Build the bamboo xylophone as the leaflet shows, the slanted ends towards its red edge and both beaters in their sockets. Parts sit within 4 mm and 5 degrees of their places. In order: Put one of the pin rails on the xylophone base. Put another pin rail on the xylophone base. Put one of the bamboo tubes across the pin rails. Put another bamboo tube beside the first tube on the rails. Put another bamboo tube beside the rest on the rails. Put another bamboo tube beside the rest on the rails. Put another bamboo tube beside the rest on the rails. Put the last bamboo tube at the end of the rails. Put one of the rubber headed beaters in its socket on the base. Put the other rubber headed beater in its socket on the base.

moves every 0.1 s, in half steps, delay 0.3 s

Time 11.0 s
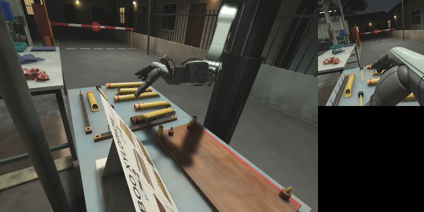C528 R482558399424564511492473596115t519487648i527625649m505626650r484626645e569548440

hold
B502500495
B508500483
B516500468
R493502501 B521499457
R491504502 B522499454
B520499460
B515500471
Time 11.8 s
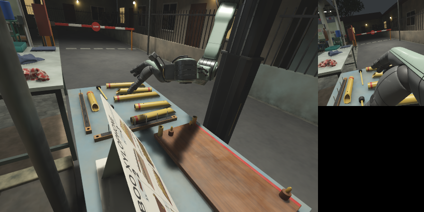C528 R473558406425564516498473596115t519487648i527625649m505626650r484626645e563548441

B507500486
R507498496
hold
R501498499
hold
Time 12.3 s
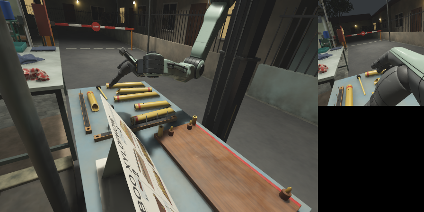C528 R455558420427564524509473596115t519487648i527625649m505626650r484626645e548548445

hold
hold
hold
hold
hold
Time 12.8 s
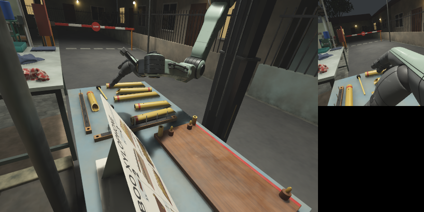C528 R456558420427564524509473596115t519487648i527625649m505626650r484626645e548548444

Ri501500500m501500500r500482501
Ri503500500m502500500r500449490
Rm502500500r502427457
Rm502500500r503446438
Rr502478449
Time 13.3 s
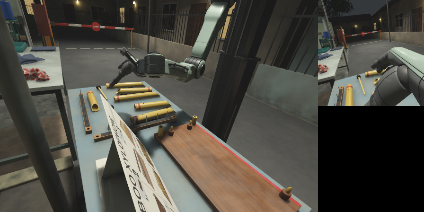C528 R456558420427564524509473596115t519487648i528625649m506626650r484614646e548548444

Rr501499480
Rr500500493
Rt500501500i500496501m500499500r500500497
R487502498505494493500t500504501i500493501m500496500
R469506493507488483500t500507501i500491500m500492500
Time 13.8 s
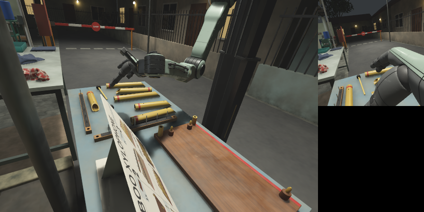C528 R456558420427564524509473596115t519487647i530625649m508626650r486549583e548548444

R452508489509480474500t500509501i501490500m500490500
R440510487509472465500t500511500i501490500m500489500
R433514488506464462500t500511500i500490500m500489500
R431514489504458462500t500511500i500490500m500489500
R432514493502454466500t500510500i500490500m500490500
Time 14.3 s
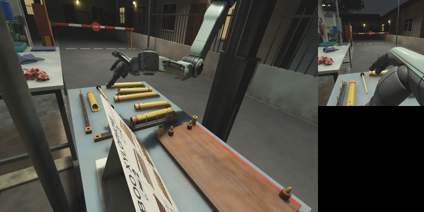C528 R448560417435573520493468594099t520496649i531612650m508616650r486548580e545546444

R432516493500450473500t500511500i500489500m500490500
R435520496501446480500t500510500i500489500m500489500
R436522501504444486500t500510500i500489500m500489500
R440524502507444493500t500510500i500494500m500489500
R446522503511444501500t500509500i500495500m500495500
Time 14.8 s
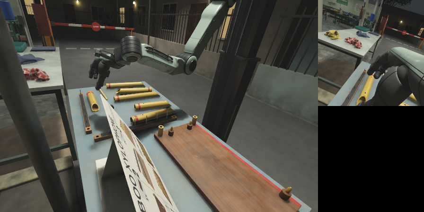C528 R430565414457590501446474580065t520513649i531595650m508599650r486548580e537544447

R454524506518446502500t500508500i500496500m500495500
R461524508525448504500t500503500m500496500
R467522508530450500500m500499500
R471524510533454498500t500507499i500496499m500496499r500500498
R477524510534456493500t499500500i500499500m500499500r501500500
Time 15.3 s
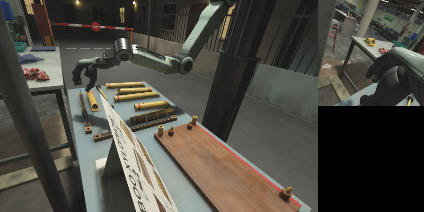C528 R415572415465593494413470539039t520527649i531585650m508586650r486548580e534547456

R481526512536458489500t499500500i500501500r500500501
R484526512535460482500t500498500r500500501
R488528513534462478500i500501500
R492530515530462473500
R495536515524464470500
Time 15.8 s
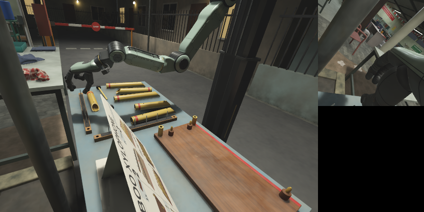C528 R409579418471595511405472489035t519529649i531583650m508584650r487548580e530545460

R496540514517470474500
R499542511511478482500
R501530507505490490500
hold
hold
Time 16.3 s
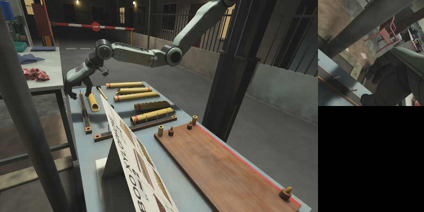C528 R408589423488596527411502455036t519529648i531584650m508584650r487548580e518537460

R501500501500500500500
R501500501
R500502500
R500516500
R500536500
R500552500
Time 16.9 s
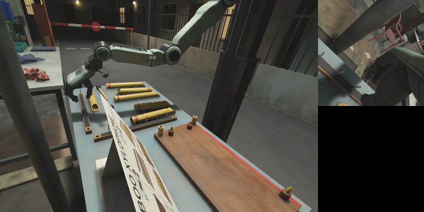C528 R408592423490595528412505452036t519529648i531584650m508584650r487548580e517536460

R500558500
R500554500
R500546500
R500534500
R500524500
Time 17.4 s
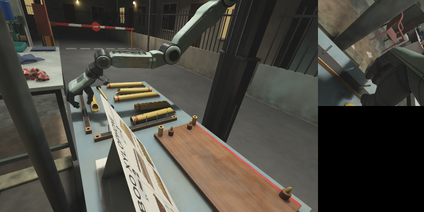C528 R408602423491595528412505453036t519529648i531584650m508584650r487548580e516535460

R500512500
R500504500
hold
hold
Rt500502500i500498500m500497500
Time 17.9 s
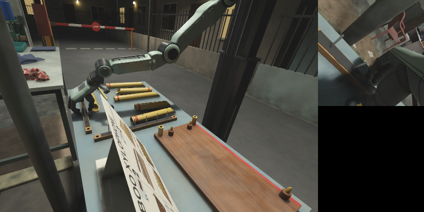C528 R408611423490595528412505452036t519529648i531583650m508584650r487548580e515534459

Rt500504500i500496500m500495500
Rt500504500m500495500
Rt500504500i500495500m500495500
Rt500503500i500495500m500495500
Rt500503500i500495500m500495500
Rt500504500i500495500m500495500
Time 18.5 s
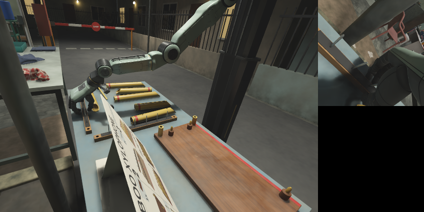C528 R408611423490595528412505452028t520532648i531580650m508579650r487548580e515534459

Rt500499500i500495500m500500499
Rt500501500i500499500m500499499
Rt500508498i500498499m500496498r500500499
Rt501516496i499494498m500492498r500500496
Rt502522494i499491497m500490497
Rt502520494m499490496r500500496
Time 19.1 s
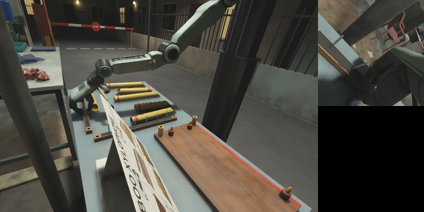C528 R408611423490595528412505452022t520533649i531575650m508575650r487548580e515534459

Rt502520494i499491497m499489496r500500497
Rr500500497
Rr500501497
hold
R500498500r500501497
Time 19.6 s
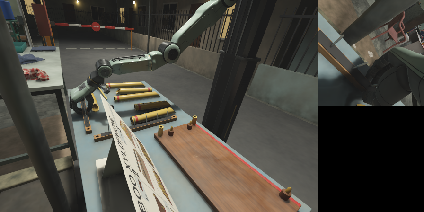C528 R408611424490595528412505452019t520536649i531574650m508573650r487549574e515534459

R500486500e499484501
R500468500i498491497r500501497e497466500
R497452500e497456500
R500450500e499458501
R500456500r500501499e499458501
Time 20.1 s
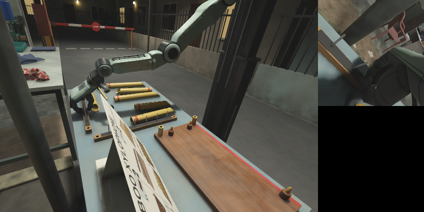C528 R408609424490595528412505452019t520536649i531574650m508573650r487550570e515533459

R500470500e497462500
R500486500
hold
hold
hold
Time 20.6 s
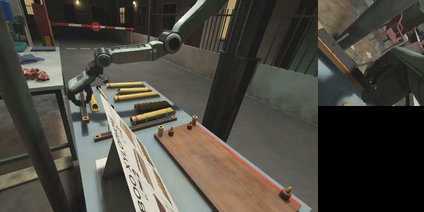C528 R408598424490595528412505452019t520536649i530574650m508573650r486551568e515522459

hold
R503474500
R506448500
R515436502499498501500
R527436506496498501500
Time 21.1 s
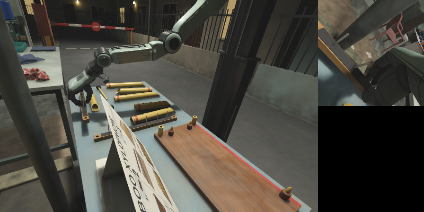C528 R408598424490595528412505452019t520536649i530574650m508573650r486551568e515521459

R534436508494500503500
R544444507491498502500
R556456509489498502500
R566464508487496504500
R579472507483494505500
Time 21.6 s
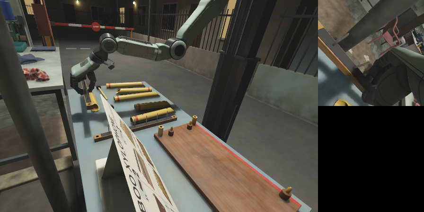C528 R414581424488596524413501451019t520536649i530574650m508573650r486551568e523529463

R589480506481494506500
R599492503478494506500
R605500495477492507500
R611504489478492509500
R617506481480490507500
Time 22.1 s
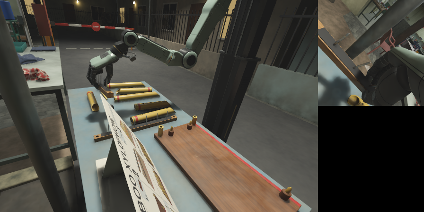C528 R435573425481598508416488448019t520536649i530574650m508573650r486551568e542542472

R619508474483490505500
R617506468486492502500
R613506461489492499500
R610506455492492497500
R609506451495494494500t501520494m499489495
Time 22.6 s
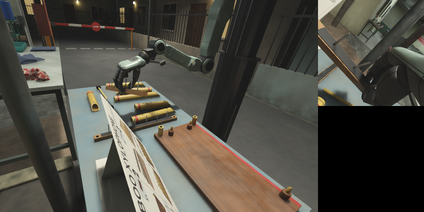C528 R466574420475596488422472444019t520536649i530574650m508573650r486551568e573550484

R609506448499496490500
R605504446503496489500
R598504445506498486500
R592504444509500486500
R588502443511500488500
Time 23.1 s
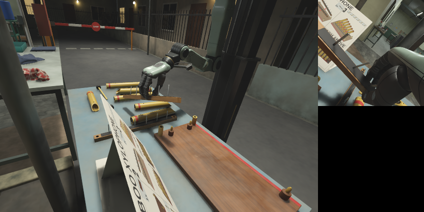C528 R497575407480596482423473442019t520536649i530574650m507573650r486551568e589550495

R588502440512500489500
R590504439516500491500
R591502437517500492500
R595502432519500494500
R599504428520500495500
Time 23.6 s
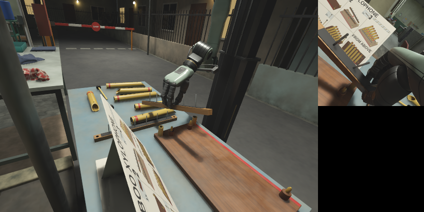C528 R523576392489599492421487440019t520536649i530574650m507573650r486551568e583550494

R600506426521500497500
R600508426521500500500
R600510426518500502500
R599510428517498504500t500520494i499492498m500488494
R595516432515498505500
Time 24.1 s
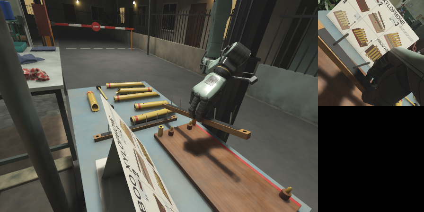C528 R549578374492599511420500440019t520536649i530574650m507573650r486551568e579549473

R589522434512500505500
R568526450508500503500
R544528469
R522520486500500500500
hold
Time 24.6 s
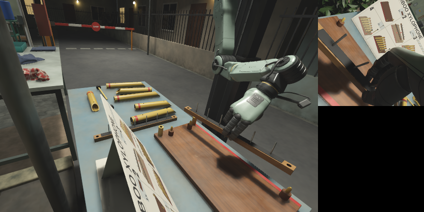C528 R575583355486596526420505440019t520536649i530574650m508573650r486551568e588542447

hold
hold
hold
R499504499500498500500
R499508499
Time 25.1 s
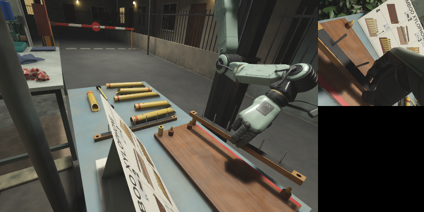C528 R579586353486595527420505440019t520536649i530574650m508573650r486551568e591539442

R499510499501498501500
R499510499
R500508497
R499510499
R499510499500498503500
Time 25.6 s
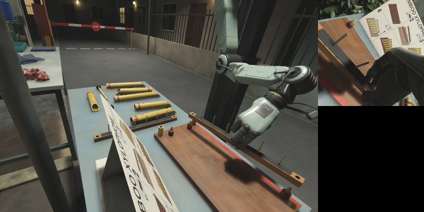C528 R579588352485595527421505439019t520536649i530574650m508573650r486551568e590539442

R499510499
R500508500
R500508500
R500510500
R500510500
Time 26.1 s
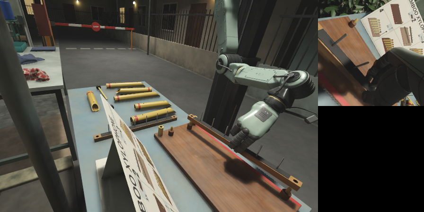C528 R579591352484595527422504438019t520536649i530574650m508573650r486551568e591539442

R500510500
R500510500
R500510500
R500510500
R500510500
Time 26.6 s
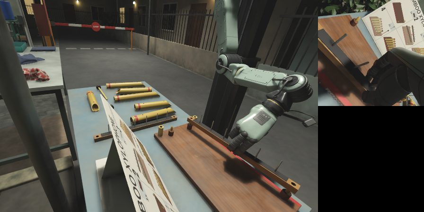C528 R579594351484595527422504438019t520536649i530574650m508573650r486551568e591539442

R501510501
R501510501
R500508500
R500504500
hold
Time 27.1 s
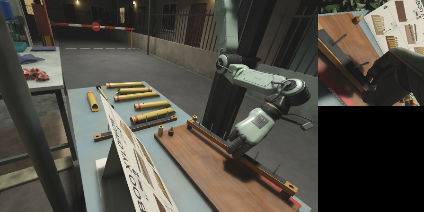C528 R579598352484595527422504438019t520536649i530574650m508573650r486551568e591539442

hold
R499502501t500512497i500495499m500493497
Rt500502500i500499500m500499500
Rt500499500i500501500m500501500
hold
Rt500500499i500501500m500501500
Rt500500499i500501500m500501500
Rt500497500i500504500m500504500
Rt500492500i500508500m500509500r500498505
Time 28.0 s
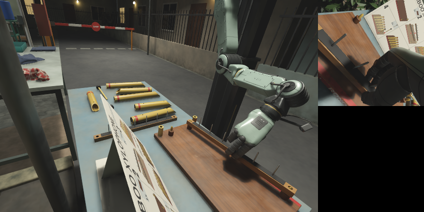C528 R579599352484595527422504438022t520533649i531575650m508574650r486551568e591539442

Rt500494501r500499506
Rt500498500r500499506
Rr500499506
Rr500499505
R500492500t500501500r500499504
R500472500
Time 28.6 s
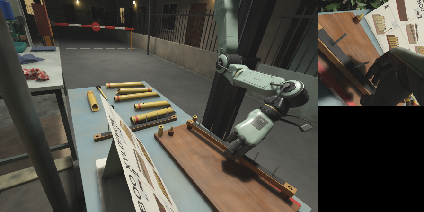C528 R579599352484595527422504438037t519527649i531583650m508583650r487550573e591539442

R500452500
R500442500r500500501
R494434503499498499500
R480424505496492496500
R460428509491486492500
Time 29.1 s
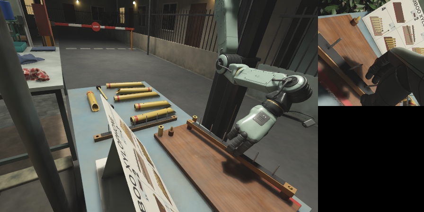C528 R579593352484595527422504438036t520528649i531584650m508584650r487549579e591539442

R441448515481478490500
R429464520474472489500
R423476525471468491500
R418488528468466494500
R416498532469466498500
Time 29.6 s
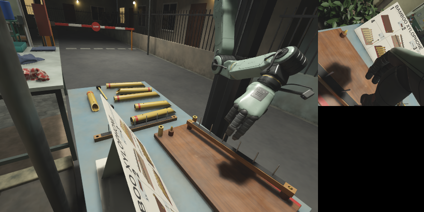C528 R571575353486598516429502430036t520528649i531584650m508584650r487549580e586543449

R419502535474466504500
R423506534478468506500
R426510534485470508500
R429514534490470509500
R431514534495470512500
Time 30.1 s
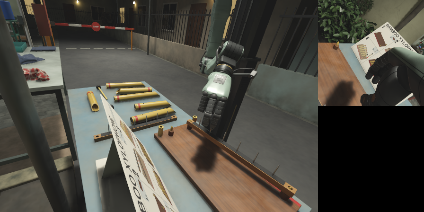C528 R549572359490599486455483412036t520529649i531584650m508584650r487549580e578550476

R434514537501472513500
R432514542506470513500
R428516545512468513500
R422518554516464515500
R417520560520460517500
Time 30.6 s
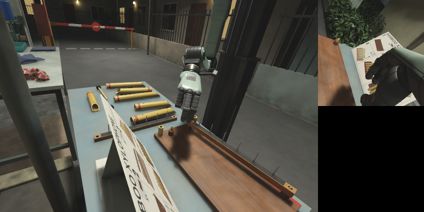C528 R529575369488596475484473405036t520529649i531584650m508584650r487549580e578550484

R417524566523458517500
R419530572523458517500
R428538575520460517500
R438542572517464517500
R457544551513474512500
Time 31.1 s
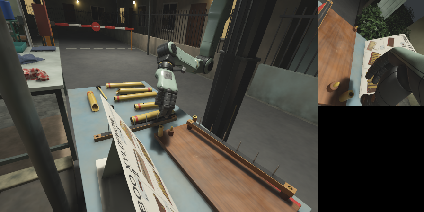C528 R507580385481597484522488403036t520529649i531584650m508584650r487549580e569549478

R476540530508484509500
R491526514505492506500
hold
hold
hold
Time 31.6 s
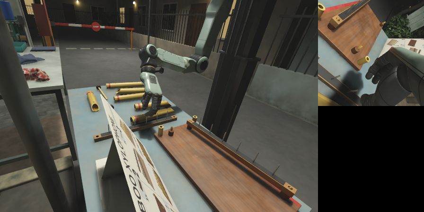C528 R493591401473596489549504413036t520529649i531584650m508584650r487549580e561548476

R500520500
R501542499
R501554499
R500556500
R501552501
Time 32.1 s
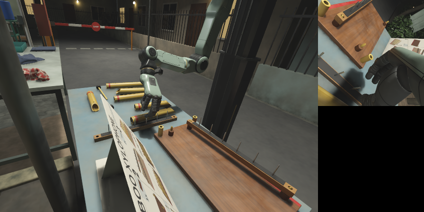C528 R492594401472595490550505414036t520529649i531584650m508584650r487549580e561548476

R501542501
R500530500
R500522500
hold
R500502500
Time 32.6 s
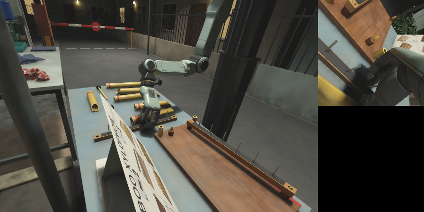C528 R492608401472596490550505414036t520529649i531584650m508584650r487549580e562548476

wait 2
R500502500t500503500i500496500m500496500
Rt500505500i500494500m500494500
Rm500494500
Rt500499500i500494500m500494500
Ri500494500m500494500
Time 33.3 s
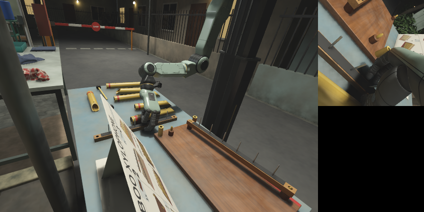C528 R492611401472595490550505414035t520529649i531583650m508583650r487549580e562548476

Ri500494500m500494500
Ri500494500m500494500
Ri500493499m500500499
Ri500493499
Rt500506499i500498499m500497499
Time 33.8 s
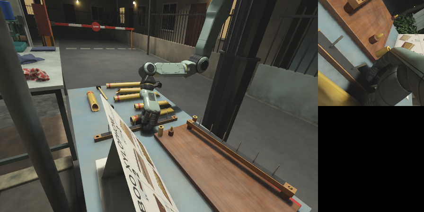C528 R493611401472595490550505414024t520530649i530574650m508573650r487549580e562548476

Rt501514497i499496498m500492498r500500497
Rt502522495i498492497m499489497r500500496
Rt502522494i498490496m499490496
Rt501515497i499493498m499493498r500500497
Rm500493497r500500497
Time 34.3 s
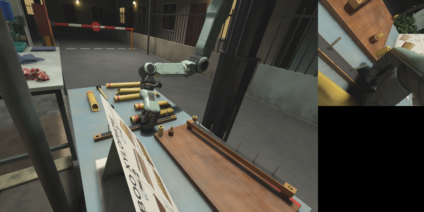C528 R492611401472595490550505414020t519530649i531570650m508570650r487549579e562548476

Rr500500497
Rr500501497
R500488500r500501497
R500466500
R507438502r500501497
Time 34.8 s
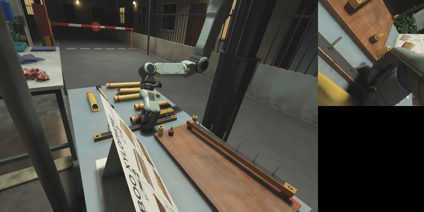C528 R492611401472595490550505414019t519531649i531569650m509569650r487549573e562548476

R519414507499500499500
R540408515497500497500t502517496i499492497m499492496r500501498
R565414522496500496500t502519495i498491497m499491496r500501498
R592430522495498494500t502521494i498490496m499490495
R608450516492498494500
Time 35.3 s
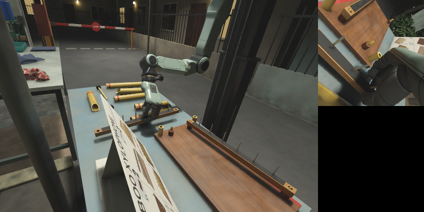C528 R495598402472595489550505414019t519531649i531569650m509569650r487550569e563549477

R615468499491498490500
R612484475489498488500
R596496454494488490500
R574502442499470496500
R550506436500456500500
